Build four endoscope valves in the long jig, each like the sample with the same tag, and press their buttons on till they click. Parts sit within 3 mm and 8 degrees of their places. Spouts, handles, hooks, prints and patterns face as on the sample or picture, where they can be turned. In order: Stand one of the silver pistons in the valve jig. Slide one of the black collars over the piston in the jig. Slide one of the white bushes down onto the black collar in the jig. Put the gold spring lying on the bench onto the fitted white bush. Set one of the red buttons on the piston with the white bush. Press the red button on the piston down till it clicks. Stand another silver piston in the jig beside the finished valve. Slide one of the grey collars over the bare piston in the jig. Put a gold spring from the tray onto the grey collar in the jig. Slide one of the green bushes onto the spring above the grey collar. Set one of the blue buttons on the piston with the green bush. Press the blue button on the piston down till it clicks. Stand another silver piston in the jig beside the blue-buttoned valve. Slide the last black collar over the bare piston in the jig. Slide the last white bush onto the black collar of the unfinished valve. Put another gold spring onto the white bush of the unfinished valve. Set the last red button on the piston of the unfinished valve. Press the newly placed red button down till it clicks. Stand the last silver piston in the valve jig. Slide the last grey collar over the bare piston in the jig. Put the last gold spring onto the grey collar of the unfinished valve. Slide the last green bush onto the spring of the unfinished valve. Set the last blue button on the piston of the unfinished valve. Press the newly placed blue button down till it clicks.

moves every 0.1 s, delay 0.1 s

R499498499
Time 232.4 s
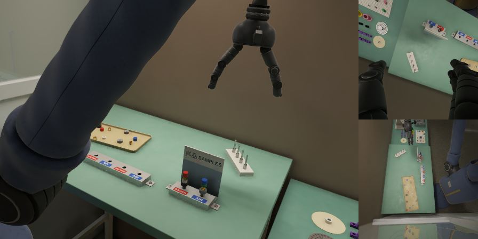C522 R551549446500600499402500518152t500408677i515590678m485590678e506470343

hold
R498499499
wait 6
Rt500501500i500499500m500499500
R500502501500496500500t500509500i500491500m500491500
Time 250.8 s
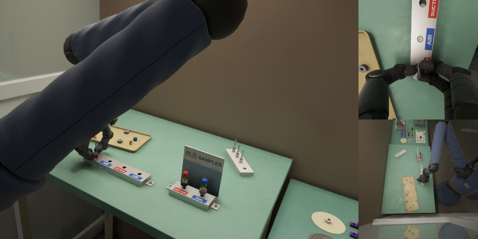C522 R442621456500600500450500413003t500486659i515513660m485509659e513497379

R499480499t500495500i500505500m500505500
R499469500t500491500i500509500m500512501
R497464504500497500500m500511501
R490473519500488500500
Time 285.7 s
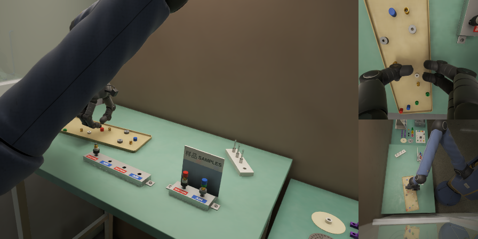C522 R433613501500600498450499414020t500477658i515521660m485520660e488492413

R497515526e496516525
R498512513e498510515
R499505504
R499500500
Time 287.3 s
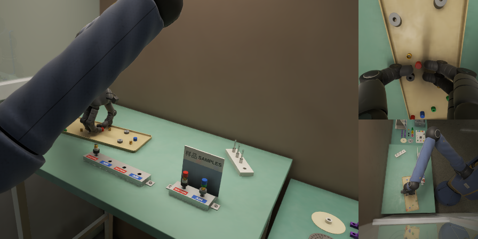C522 R432624512500600500449500414020t500477658i515521660m485520660e487498421

hold
Rt500506500i500496500m500496500
Ri500495500
Rt500506500i500495500m500496500
Rt500504500i500495500m500496500
Rt500503500i500496500m500496500
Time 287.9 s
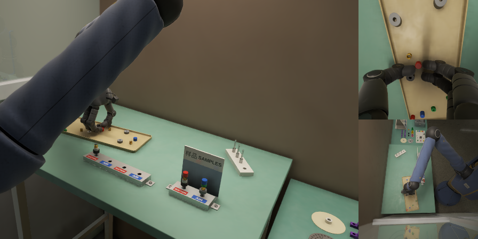C522 R432624512500600500449500414010t500483658i515516660m485517660e487498421

Rt500498500i500499500m500500501
Rt500500499i500499499m500500499
Rt500501498i500498498m500500499
hold
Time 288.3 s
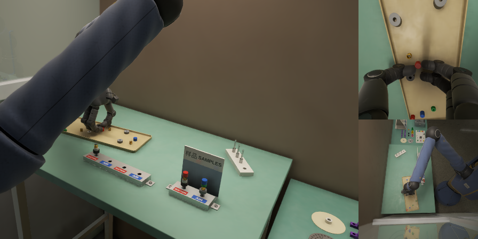C522 R432624512500600500449500414009t500483658i515515660m485515659e487498421

Rt500503499i500497499m500498500
hold
hold
Rt500503499i500497499m500499500
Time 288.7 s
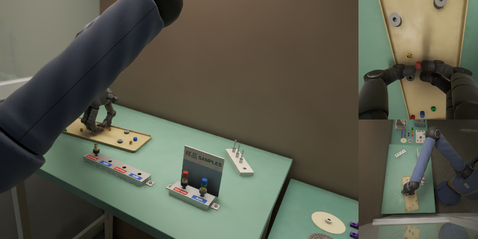C522 R432624512500600500449500414007t500484658i515514660m485513659e487498421

R499497499m500499500
R499490499
R500483496i500496499m500499500
R501478485
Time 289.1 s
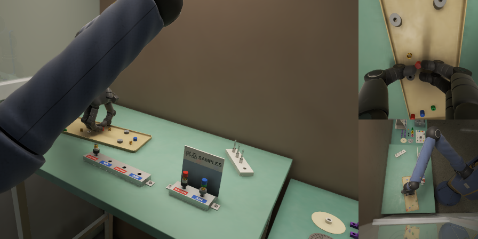C522 R432621512500600500449500414006t500485658i515514660m485512659e486496420

R502477472
R503478459
R505481451
R505483448499499500500
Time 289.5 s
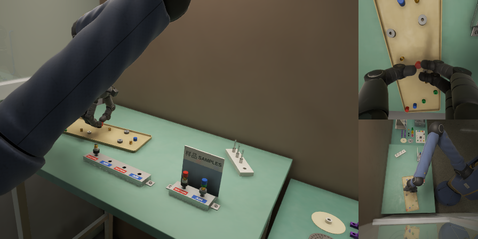C522 R433612498500600501449500414006t500485658i515514660m485512659e495494405

R505485447
R505486446
R505487447
R504490451
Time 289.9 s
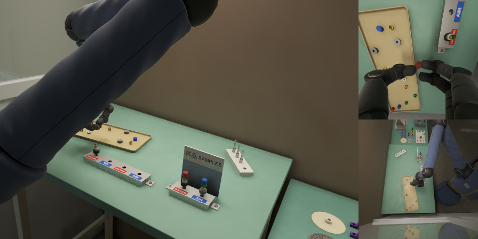C522 R437606475499600501450501414005t500485658i515514660m485512659e507495387

R504494457e508495465
R502499468e501492473
R501502479e504500486
R501503490
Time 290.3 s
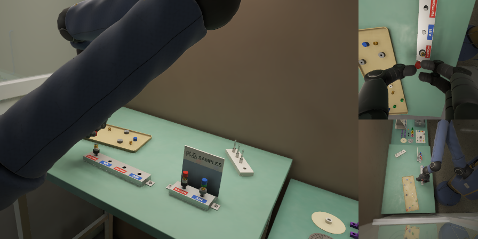C522 R439604459500600501450500413005t500485658i515514660m485512659e510494376

hold
hold
hold
hold
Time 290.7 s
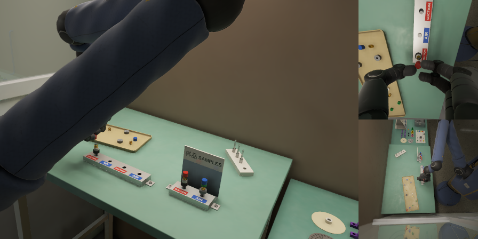C522 R439605457500600500450500414005t500485658i515514660m485512659e510494375

hold
R502501497
R505503496
R505503496
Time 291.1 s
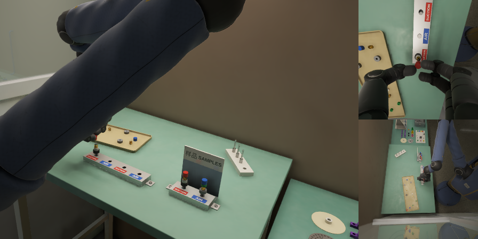C522 R441606457500600500450499414005t500485658i515514660m485512659e511495375

R502503497
R500502498
R499501499
R499501499
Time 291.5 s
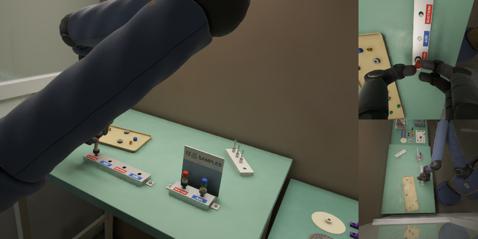C522 R441608456500600500450499414005t500485658i515514660m485512659e512496375

R499501499
R498501499
R498501499
R499501499
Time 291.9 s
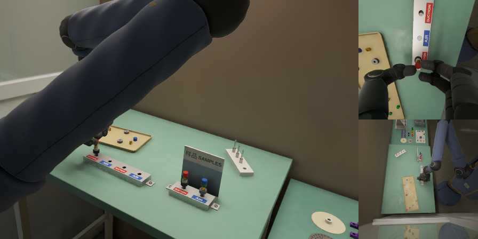C522 R441609456500600500450499414005t500485658i515514660m485512659e512496375

R500501499
hold
hold
R499499499i500497499m500499500
Rt500501500i500499500m500499500
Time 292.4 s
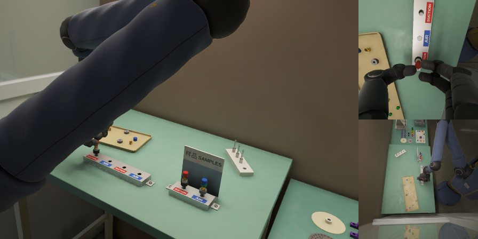C522 R441609456500600500450499414005t500485658i515514660m485512659e513497376

Rt500499500i500501500m500501500
R499497499t500498500i500502500m500503500
R499494499t500497500i500503500m500504500
R499491498
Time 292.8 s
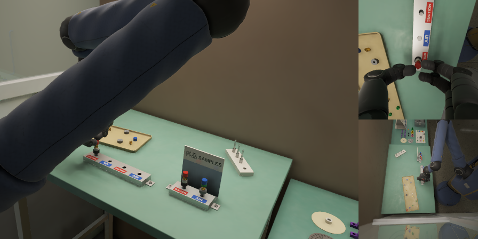C522 R441609456500600500450499414008t500483659i515515660m485513659e512496375

Rm500503500
Rm500502501
Rm500502501
hold
